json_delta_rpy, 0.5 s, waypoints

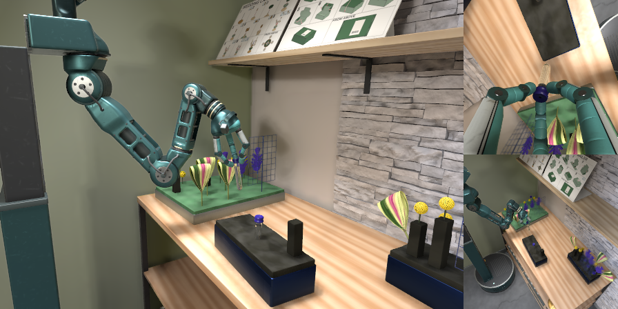R 450 -244 264, 27 -13 -95, -45 86 -25, 21, tips 0 -18 152, 17 10 152, -17 10 152. Base. Camera -81 -1057 489, 52 83 -21, 85 -53 1

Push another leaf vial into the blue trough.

{"arm": {"position": {"x": -9.3, "y": -32.1, "z": -60.9}, "rotation": {"roll": 1.2, "pitch": 1.7, "yaw": -2.0}, "grip": 0.04, "thumb": {"thumb_x": 0.0, "thumb_y": 9.4, "thumb_z": -4.2}, "index": {"index_x": -12.3, "index_y": -6.6, "index_z": -6.3}, "middle": {"middle_x": 10.9, "middle_y": -5.9, "middle_z": -5.5}}}
